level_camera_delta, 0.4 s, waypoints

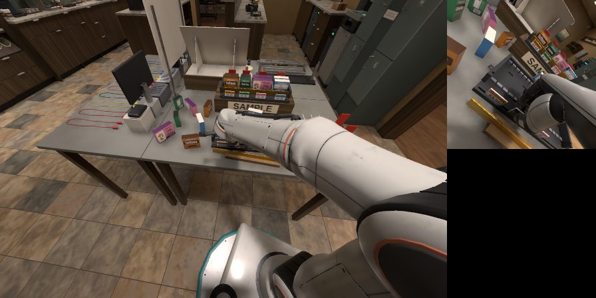R 72 554 487, 20 98 3, 15 -6 99, 0, tips 21 56 176, 34 76 178, 9 77 178, -14 61 79, -31 60 72. Base. Camera 582, 0 77 63, 100 0 0

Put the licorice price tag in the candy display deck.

R499503499500500500500t501508497i499496498m500496498r500500500l501499501
